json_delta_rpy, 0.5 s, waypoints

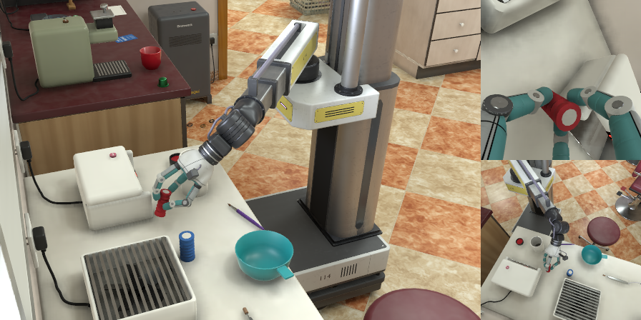R 631 454 86, 75 -3 -66, 30 -88 37, 24, tips 0 -19 146, 14 8 146, -21 12 146. Camera 883 1576 929, -32 -78 -54, -93 37 1

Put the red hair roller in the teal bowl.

{"arm": {"position": {"x": 0.2, "y": -0.6, "z": 37.1}, "rotation": {"roll": 0.0, "pitch": 0.8, "yaw": 0.0}, "grip": 0.07, "thumb": {"thumb_x": 0.0, "thumb_y": 8.0, "thumb_z": -3.0}, "index": {"index_x": -6.5, "index_y": -2.5, "index_z": -3.0}, "middle": {"middle_x": 10.6, "middle_y": -9.4, "middle_z": -5.5}}}
